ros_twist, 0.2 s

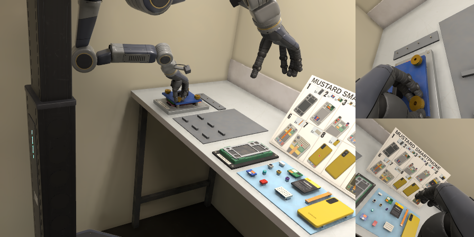R 354 -416 381, 0 0 -100, 100 0 0, 96, tips 15 -12 123, 21 106 124, 4 106 125, -13 107 122, -28 104 102. L 461 169 58, -1 0 -100, -94 -35 1, 16, tips 15 -31 124, 25 -62 125, 5 -63 124, -10 -42 57, -22 -41 52. Base. Camera -397 -1120 679, 51 75 -42, 85 -51 10

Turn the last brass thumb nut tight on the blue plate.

right_twist: {linear: {x: 0.001, y: 0.002, z: 0.000}, angular: {x: 0.00, y: 0.00, z: 0.00}}
right_gripper: {position: 0.096}
right_thumb: {thumb_x: 0.000, thumb_y: 0.000, thumb_z: 0.000}
right_index: {index_x: 0.000, index_y: 0.000, index_z: 0.000}
right_middle: {middle_x: 0.000, middle_y: 0.000, middle_z: 0.000}
right_ring: {ring_x: 0.000, ring_y: 0.000, ring_z: 0.000}
right_little: {little_x: 0.000, little_y: 0.000, little_z: 0.000}
left_twist: {linear: {x: -0.002, y: 0.001, z: -0.001}, angular: {x: 0.01, y: 0.01, z: -1.50}}
left_gripper: {position: 0.001}
left_thumb: {thumb_x: 0.000, thumb_y: 0.000, thumb_z: 0.000}
left_index: {index_x: 0.000, index_y: 0.000, index_z: 0.000}
left_middle: {middle_x: 0.000, middle_y: 0.000, middle_z: 0.000}
left_ring: {ring_x: 0.000, ring_y: -0.003, ring_z: -0.005}
left_little: {little_x: 0.000, little_y: 0.000, little_z: 0.000}
cmd_vel: {linear: {x: 0.000, y: 0.000}, angular: {z: 0.00}}
